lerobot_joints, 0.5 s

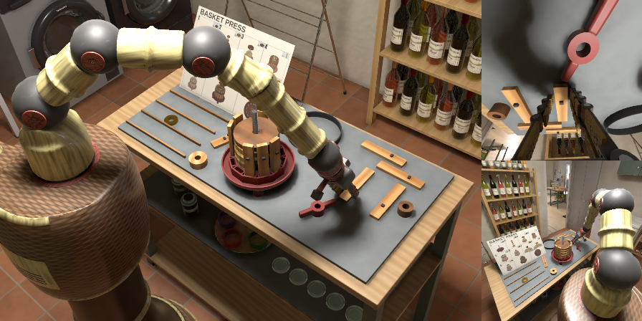R joints 62 49 36 61 58 26 -101, 471 -610 40, 46 -9 -88, 21 98 1, 36. Torso joints 408. Base. Camera -622 -974 1315, 59 39 -71, 49 -87 -7
{"j1.pos": 62.0, "j2.pos": 49.4, "j3.pos": 36.3, "j4.pos": 60.8, "j5.pos": 57.6, "j6.pos": 25.8, "j7.pos": -100.8, "grip.pos": 28, "t1.pos": 407.9, "forward.pos": 0.0, "left.pos": 0.0, "turn_left.pos": 0.0}

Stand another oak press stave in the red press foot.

{"j1.pos": 62.0, "j2.pos": 49.7, "j3.pos": 36.3, "j4.pos": 60.5, "j5.pos": 57.6, "j6.pos": 25.6, "j7.pos": -101.0, "grip.pos": 15, "t1.pos": 407.7, "forward.pos": 0.1, "left.pos": 0.0, "turn_left.pos": 0.0}
